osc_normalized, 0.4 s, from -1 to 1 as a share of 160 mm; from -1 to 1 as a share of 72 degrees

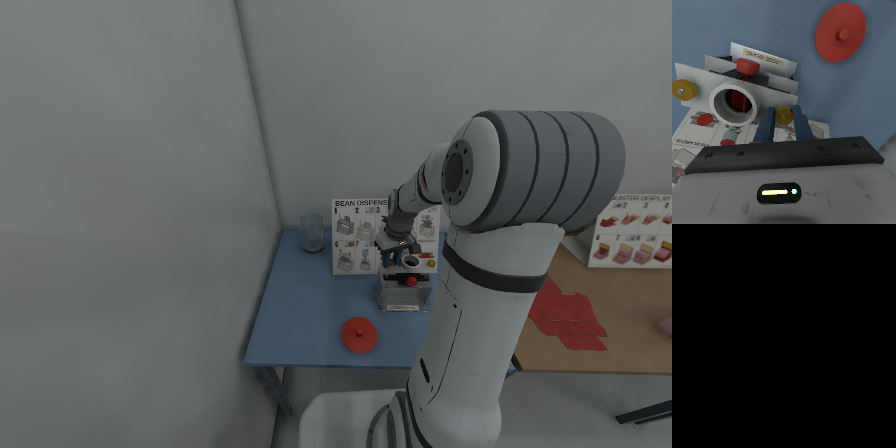R 473 -48 189, 1 0 -100, -30 95 0, 25. Base. Camera 9 146 728, 78 -4 -63, -5 -100 0

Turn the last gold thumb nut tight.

[-0.001, -0.003, -0.001, 0.001, 0.003, -0.116, 0.37, 0.000, 0.000, 0.000]
